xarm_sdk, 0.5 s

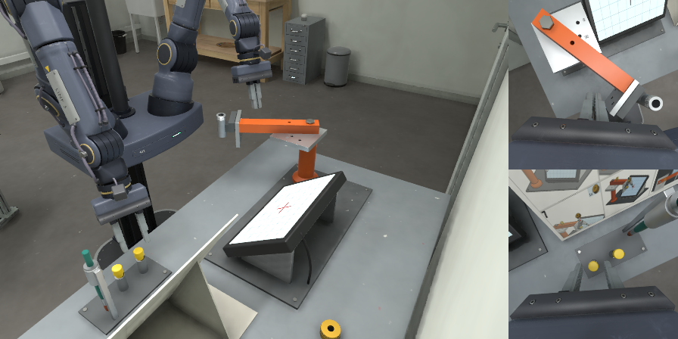R 468 -318 103, 33 -9 -94, -28 -96 0, 40. L 414 194 239, 28 -12 -95, -39 -92 0, 3. Base. Camera 1041 -589 690, -52 64 -57, 78 63 -1
right.set_servo_cartesian([468.4, -318.3, 103.4, -179.9, -20.0, -16.1])
right.set_gripper_position(310)
left.set_servo_cartesian([413.7, 194.3, 239.4, 179.8, -17.5, -22.9])
left.set_gripper_position(27)
base.move(0.0, 0.0, 0.0)

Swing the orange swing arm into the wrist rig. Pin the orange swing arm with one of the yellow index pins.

right.set_servo_cartesian([468.9, -318.1, 69.3, -180.4, -20.4, -15.5])
right.set_gripper_position(1)
left.set_servo_cartesian([427.5, 158.5, 207.5, 179.8, -17.9, -17.9])
left.set_gripper_position(52)
